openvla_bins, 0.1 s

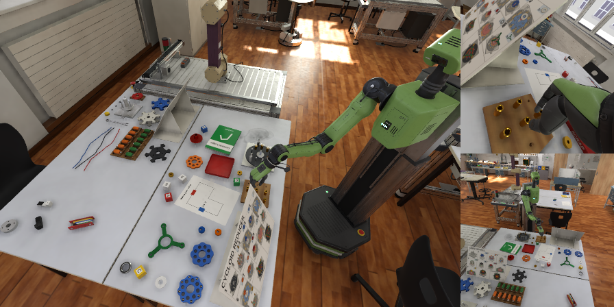R 144 166 1190, -3 67 74, -91 28 -30, 8, tips 15 30 124, 15 63 125, 6 44 74, -10 40 66. Base. Camera 1789, 3 -67 -74

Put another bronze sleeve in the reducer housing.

128 128 128 128 128 128 21 128 128 128 128 128 128 128 128 128 128 128 128 128 128 128
